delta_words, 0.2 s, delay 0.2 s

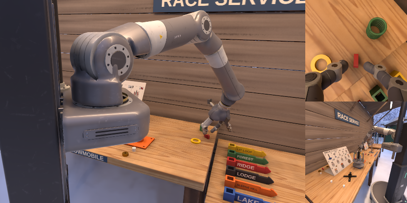R 338 444 1040, -19 91 37, 89 0 45, 31, tips 0 -29 176, 30 124 157, 0 26 178, -30 124 157. Base. Camera 496, 1 27 96, 100 -5 0

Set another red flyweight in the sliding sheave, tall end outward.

R down 1 tipaway 0 close 1t500500500m500499500r500500500 B500500500
